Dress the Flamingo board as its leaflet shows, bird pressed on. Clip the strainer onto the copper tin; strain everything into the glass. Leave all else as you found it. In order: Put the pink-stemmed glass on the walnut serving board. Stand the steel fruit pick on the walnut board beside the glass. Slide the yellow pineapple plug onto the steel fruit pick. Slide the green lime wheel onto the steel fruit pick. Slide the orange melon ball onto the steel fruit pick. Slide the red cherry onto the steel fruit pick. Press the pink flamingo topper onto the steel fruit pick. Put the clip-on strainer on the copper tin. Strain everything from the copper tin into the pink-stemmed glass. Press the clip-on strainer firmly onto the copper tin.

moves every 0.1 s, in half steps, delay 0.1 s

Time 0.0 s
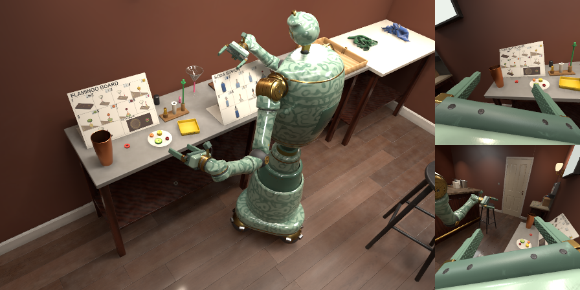C544 R528721641447507415419465548110e615760696 L476753506421507561557543570110e567776520

hold
R502494501e503488508 L500494500e515490489
R503480499e509466521 L502480501e535466470
R503464499e512442526 L503464499e547442460
R503450499e512428526 L503450499e546428458
R502446501e509426521 L503446499e538428461
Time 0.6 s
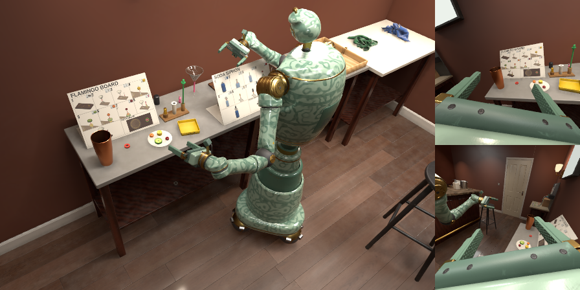C544 R528716640447507415419465548110e616754700 L476748506421507561557543570110e573769515

R499450502e507434515 L502450501e528434470
R500458500e508442507 L499456502e521442478
R500458500e508442507 L499456502e519442479
R502460501e508444507 L500458500e517440479
R501460503e508444507 L502460501e517440479
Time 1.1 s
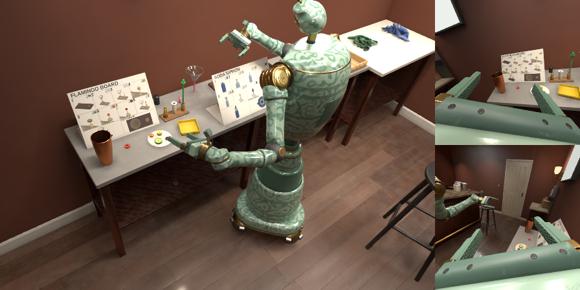C544 R528704640447507415419465548110e618737703 L476735506421507561557543570110e580752507

R499472502e509450504 L502470501e517444483
Re509466504 Le514458486
R500498500 L500496500
hold
hold
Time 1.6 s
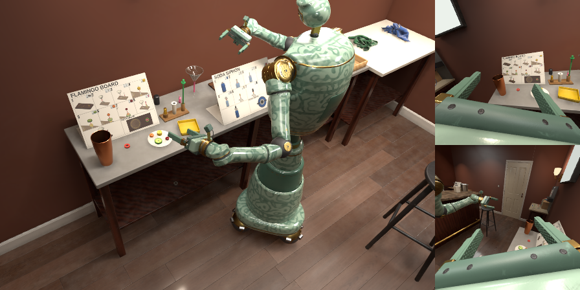C544 R528699640447507415419465548110e620726704 L476731506421507561557543570110e584741503

hold
hold
R502496501
R500488504495502502500
R500478511490504505500e508498507
R501468515486506508500e511496511
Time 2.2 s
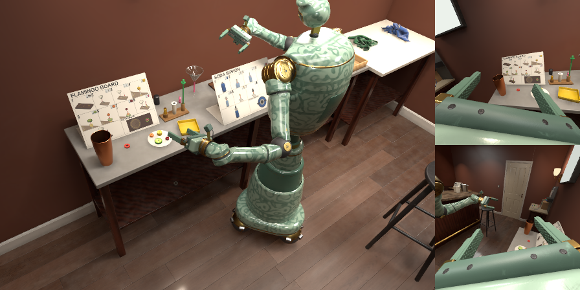C544 R528698641447506416420465548110e620727704 L476730506421507561557543570110e584741503

R502456524481508510500e514494514
R502446533477512510500e518498513
R503436542472516513500e522498515
R504428553465518513500e528498517
R505424566462522511500e530496518
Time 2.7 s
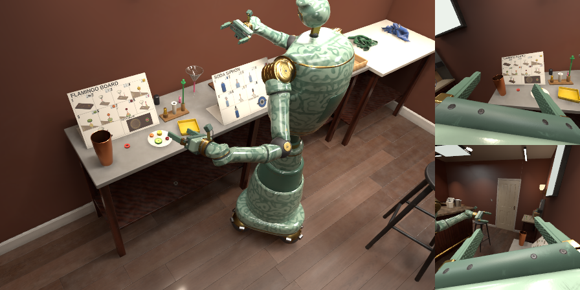C544 R529686648440487421427468561110e624726708 L476730506421507561557543570110e584741503

R503424582460526510500e533494521
R504428596457530507500e537496520
R504436608454536504500e541494522
R506446620451540499500e543494521
R507462629452542492500
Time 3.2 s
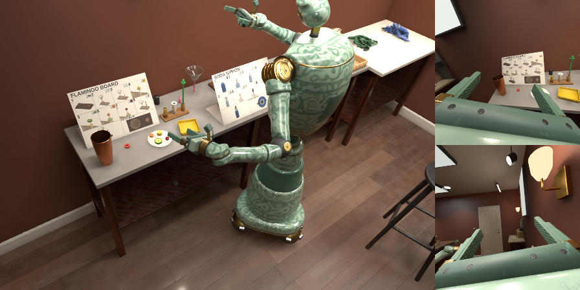C544 R530668670426457449447490584110e633723714 L476730506421507561557543570110e584741503

R510482638452544486500e548490520
R514504638455544479500e549490518
R517530635456544470500e551488517
R525550625458544463500e552484515
R534568613461542455500e553482513
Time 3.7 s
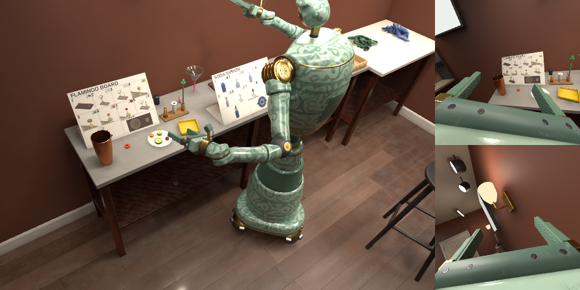C544 R533665704409459498483533593110e646720719 L476730506421507561557543570110e584741503

R543586595468538449500e553482513
R553598580473536443500e551480513
R566604563478530440500e550478510
R575604545481524437500e548476508
R585604530485520437500e547478505
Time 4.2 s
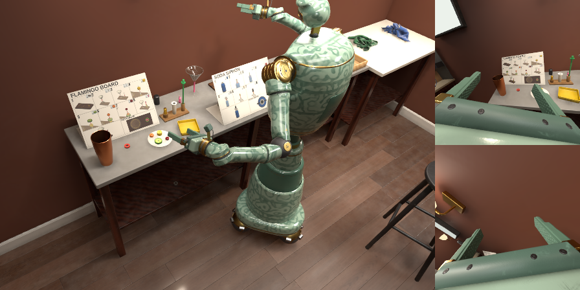C544 R545687727406506535532553578110e660716722 L476730506421507561557543570110e584741503

R592594518490514436500e544476504
R593586507492508437500e539478504
R594574499495504440500e535478503
R594564495498502444500e532478501
R586550494498498450500e528480500
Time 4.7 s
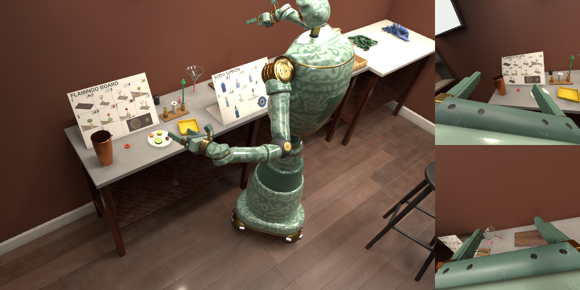C544 R568711731428555542565533569110e672710723 L476730506421507561557543570110e584741503

R579540494498496454500e524484498
R571532493500494460500e520486499
R559524492501494468500e518488498
R548518492501496475500e513490499
R536512496501496481500e507490498
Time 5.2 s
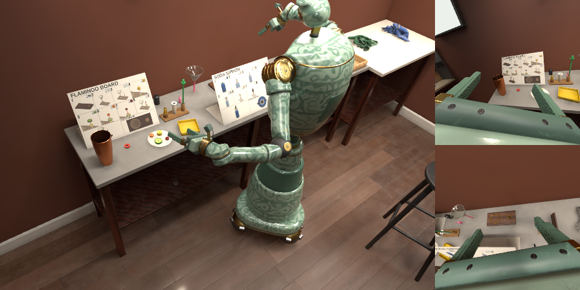C544 R587721729451577540570507571110e679707722 L476730506421507561557543570110e584741503

R522508498499498487500e506498500
Re502500501 L500500500
hold
hold
hold
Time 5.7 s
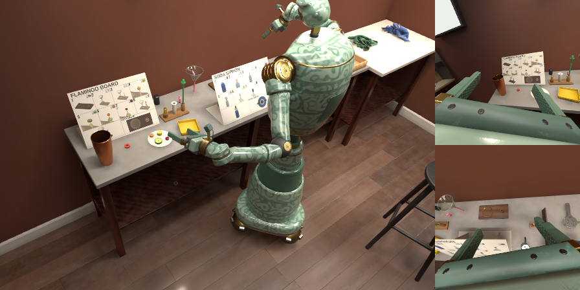C544 R592723728458582539569500572110e680706722 L476730506421507561557543570110e584741503

hold
L495494509501502503500
L486486527504506506500e486498497
L473472554507512511500e476498495
L463456580510518514500e463498495
L455442607514522518500e448498497
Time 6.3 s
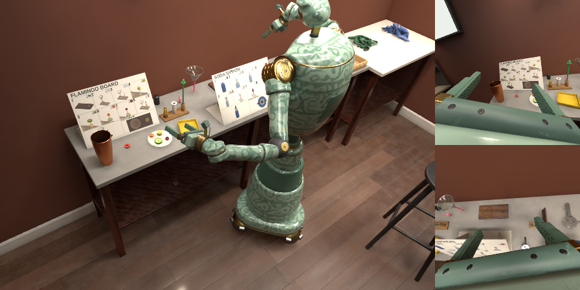C544 R592723728458582539569500572110e680705722 L472727514424501565559544568110e581741503

L455428631519526522500e437496497
L460416652524530522500e428492498
L471410667527534519500e419486499
L483406680529536513500e411480503
L498410685530538505500e405472507
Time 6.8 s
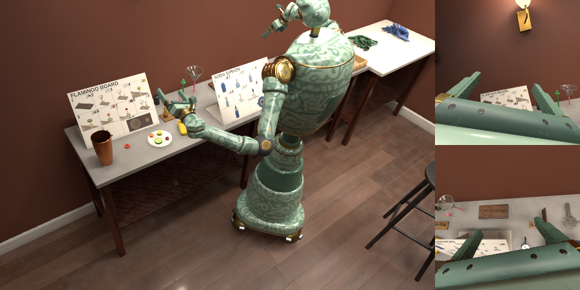C544 R592723728458582539569500572110e680706722 L462706551446475580568542560110e564739502

L512418688527538497500e405462509
L524432685522536487500e405452509
L533452679514532475500e406442511
L537476668504528467500e410428511
L537502651491522460500e415412511
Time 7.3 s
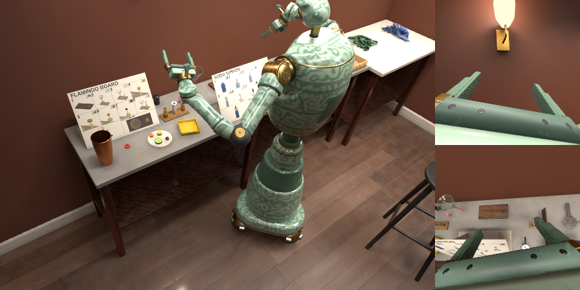C544 R592723728458582539569500572110e680706722 L466689599468463587588524542110e539728505

L537530629476516455500e426404510
L534558607465510452500e436400512
L531582576455502455500e449392511
L524604543445494458500e460384509
L521614508438488460500e474384507
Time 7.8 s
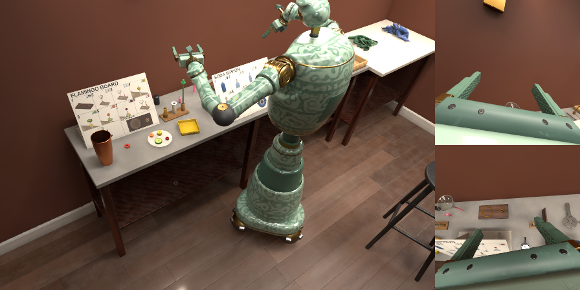C544 R592723728458582539569500572110e680706722 L474702627468499595595497532110e521705508

L516618474436482465500
L517614444435480467500e496394509
L513600421440478471500e506398507
L514588407443478474500e512412502
L515570405450478479500e514426503
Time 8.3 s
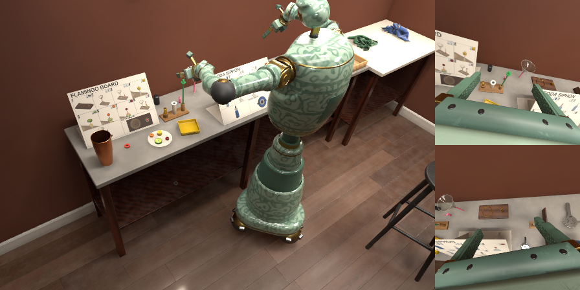C544 R592723728458582539569500572110e680706722 L478730616462557573585492551110e518679509

L515552409458482482500e516440502
L514540422465484485500e516450504
L512526440474488490500e512464502
L508514462483492494500e507476503
L503504482e504488501
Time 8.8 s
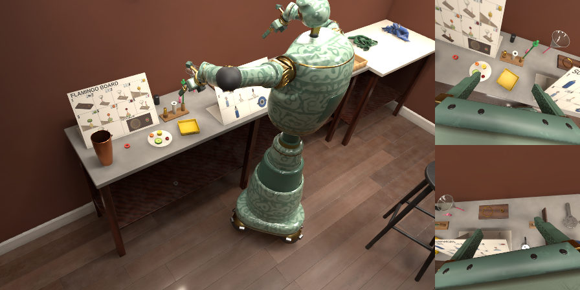C544 R592723728458582539569500572110e680706722 L481741596462580545576500565110e522664510

L502502494e500498500
L500498500498500499500e498502499
Le497502501
hold
hold
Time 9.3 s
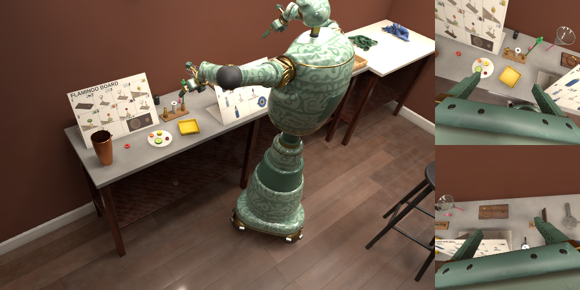C544 R592723728458582539569500572110e680705722 L481742594463582543576500565110e522663510

R503498499500498500460
R503498499500498500460 L502500507500498500500
R500500500500500500460 L501500513
R500500500500500500480 L502500518499496497500
L501500515
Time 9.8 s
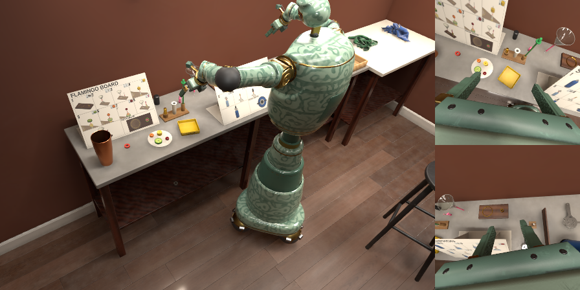C544 R592723728458582539569500573050e680705722 L482742596462582542575500566110e521665510

L500500511498498499500
hold
hold
hold
B500500502
B500500507
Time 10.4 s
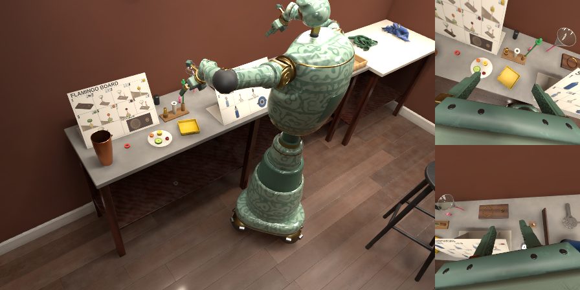C544 R593723728458582539568500573050e680705722 L482742598462583541574500567110e519668511

B499500515
B499499524
B499499532
B498499540
B498499547
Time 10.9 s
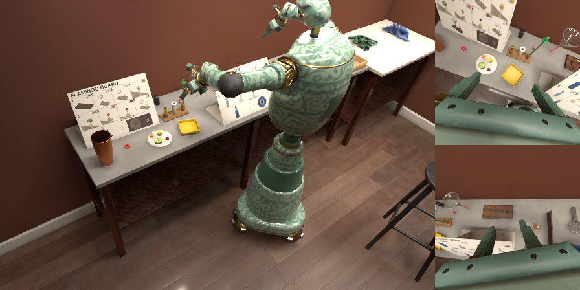C544 R585723726456582536564500577050e673705725 L483742589460583539569500572110e526668504

B498499555
B498499561
B497498567
B497498571
B497498576
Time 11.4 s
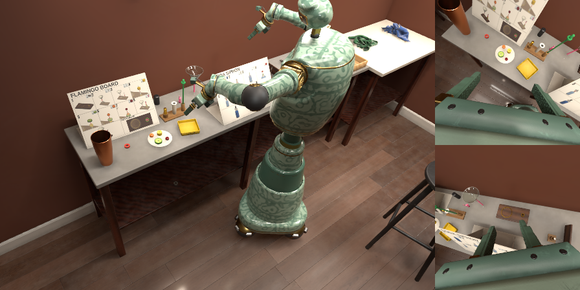C544 R561723715449582526547500588050e648705732 L489742560453583530554500584110e548668486

B497498581
B497498584
B496498586
B496498588
B497498588
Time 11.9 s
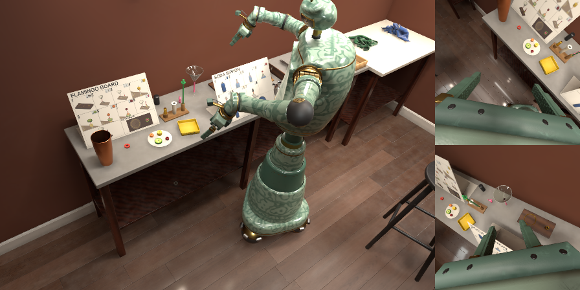C544 R532723692444582511519500598050e610705733 L507742523446583515527500596110e585668469

B497498586
B496498585
L502498501 B496498583
B497498580
B497498577
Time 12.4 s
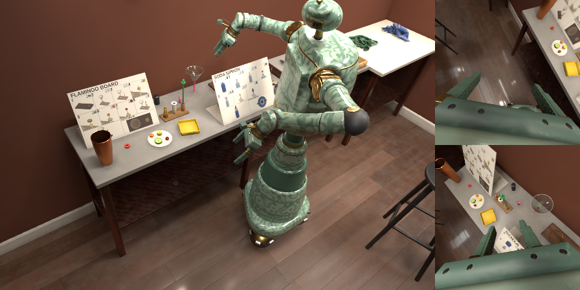C544 R510723659443582493488500599050e572705722 L538742490444583498496500600110e629668463

B497498573
B498499568
B498499562
B498499556
B498499548
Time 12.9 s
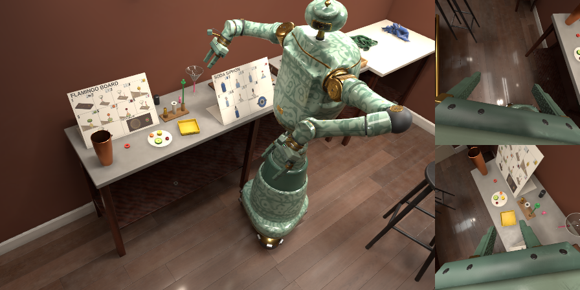C544 R501723628447582479464500593050e544705704 L570742472447583484471500596110e665668468

B498499540
B498499532
B499499525
B500500516
B500500508
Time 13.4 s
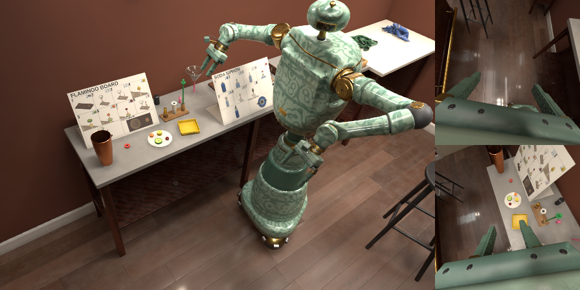C544 R499723610450582472451500587050e531705692 L589742466449583477458500591110e684668475

hold
hold
hold
hold
hold
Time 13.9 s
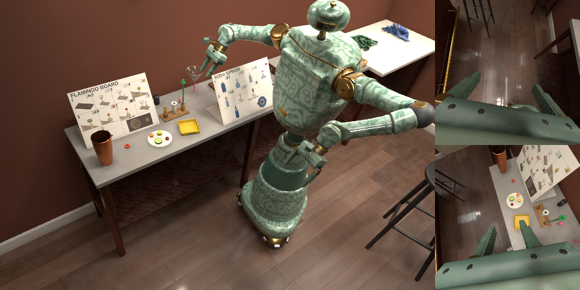C544 R499723608451582471450500587050e530705691 L591742465450583476457500590110e685668476

R493508508
R484518520499502504500
R467536537500506506500
R455552551499506508500
R446564563498508510500
R445568573497508514500
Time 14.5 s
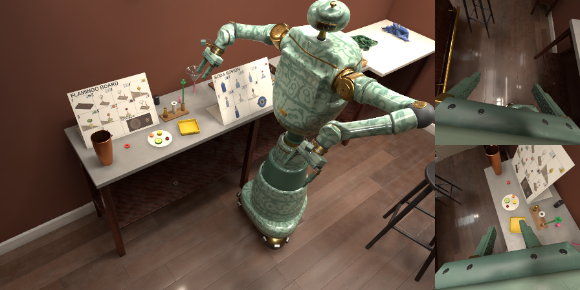C544 R492730615447580472453499588050e535706698 L591742465450583476457500590110e685668476

R451568584499510515500
R463562593499510515500
R477558600496510516500
R492552606496510516500
R510544609498508516500
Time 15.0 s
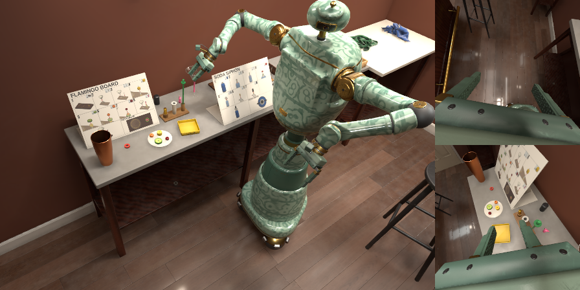C544 R481746637435572476461495592050e548692713 L591742465450583476457500590110e685668476

R523536609496508516500
R534528609497508514500
R541522607497508514500e551456519
R546520605497506514500e554474521
R548520606495506513500e558484522
